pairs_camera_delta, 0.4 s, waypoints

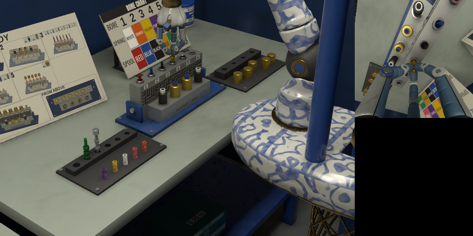R -16 -213 1820, 1 85 52, -79 -32 53, 4, tips 0 -10 146, 9 5 146, -9 5 146. Base. Camera 938, -1 -86 -52

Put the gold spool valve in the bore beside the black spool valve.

position x=+0 y=+2 z=+1 rotation rx=-0.1 ry=+0.0 rz=+0.0 grip=-4 thumb thumb_x=-1 thumb_y=+5 thumb_z=-2 index index_x=-4 index_y=-3 index_z=-2 middle middle_x=+5 middle_y=-3 middle_z=-3 | base forward=+0 left=+0 turn_left=+0.0
